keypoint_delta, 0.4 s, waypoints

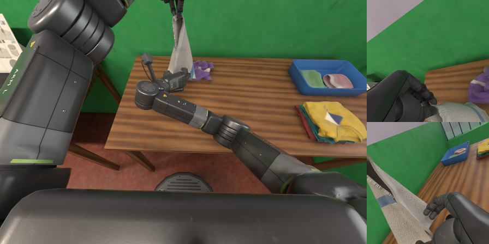R -35 379 473, -10 41 91, 99 0 11, 48, tips 15 16 124, 24 79 125, 7 79 125, -10 40 66, -22 39 60. L -20 194 545, 0 100 0, 48 0 -88, 0, tips 15 -39 126, 24 -52 126, 7 -51 126, -10 -43 56, -22 -42 51. Base. Camera 568, 0 87 50, 100 0 0

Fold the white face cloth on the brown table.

R500499502511501502487500499t500506500i500492500m500492500r500500499l501500499 L500500500t506460479i495517492m498518490r500500500l501500501 B500500500
